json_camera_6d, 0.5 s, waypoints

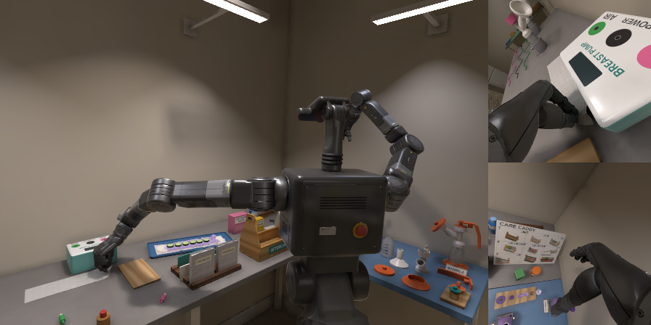R 510 -122 1349, -3 99 12, -13 -13 98, 96, tips 15 -12 123, 21 106 124, 4 106 125, -13 107 122, -28 104 102. L -562 426 1065, -3 99 13, 78 -6 63, 0, tips 14 -35 127, 23 -46 124, 7 -48 126, -10 -43 56, -22 -42 51. Base. Camera 597, 3 -99 -13
{"right": {"position": [0.510, -0.122, 1.349], "rotation": [-0.992, -0.016, -0.129, -0.126, -0.126, 0.984], "gripper": 0.096, "thumb": [0.015, -0.012, 0.123], "index": [0.021, 0.106, 0.124], "middle": [0.004, 0.106, 0.125], "ring": [-0.013, 0.107, 0.122], "little": [-0.028, 0.104, 0.102]}, "left": {"position": [-0.562, 0.426, 1.065], "rotation": [-0.631, -0.118, 0.767, 0.775, -0.057, 0.629], "gripper": 0.000, "thumb": [0.014, -0.035, 0.127], "index": [0.023, -0.046, 0.124], "middle": [0.007, -0.048, 0.126], "ring": [-0.010, -0.043, 0.056], "little": [-0.022, -0.042, 0.051]}, "base": [0.000, 0.000, 0.000]}

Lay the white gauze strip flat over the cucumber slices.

{"right": {"position": [0.511, -0.122, 1.348], "rotation": [-0.992, -0.018, -0.129, -0.126, -0.126, 0.984], "gripper": 0.096, "thumb": [0.015, -0.012, 0.123], "index": [0.021, 0.106, 0.124], "middle": [0.004, 0.106, 0.125], "ring": [-0.013, 0.107, 0.122], "little": [-0.028, 0.104, 0.102]}, "left": {"position": [-0.575, 0.374, 1.047], "rotation": [-0.631, -0.119, 0.767, 0.775, -0.055, 0.630], "gripper": 0.000, "thumb": [0.016, -0.055, 0.121], "index": [0.022, -0.043, 0.123], "middle": [0.006, -0.042, 0.123], "ring": [-0.010, -0.044, 0.056], "little": [-0.021, -0.041, 0.051]}, "base": [0.000, 0.000, 0.000]}
